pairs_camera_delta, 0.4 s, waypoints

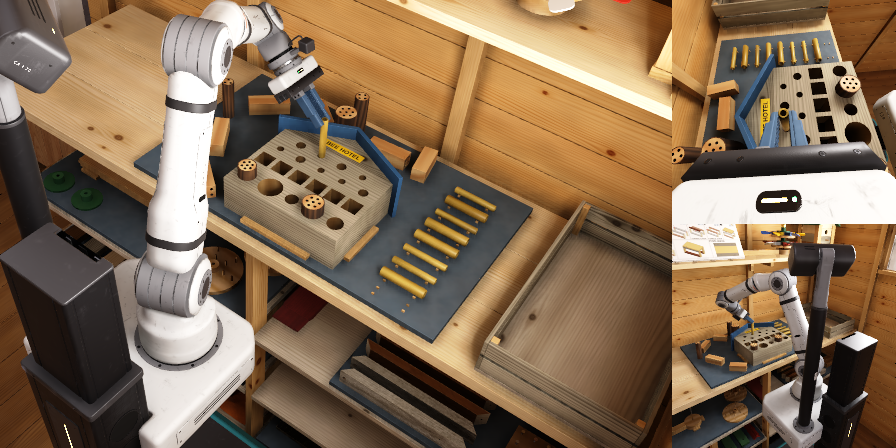R -32 -218 1575, 52 82 24, -57 55 -61, 13. Base. Camera 2049, 9 -70 -71

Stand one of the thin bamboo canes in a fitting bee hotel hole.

position x=+4 y=+9 z=+5 rotation rx=+0.6 ry=-0.4 rz=+0.6 grip=-13 | base forward=+0 left=+0 turn_left=+0.0
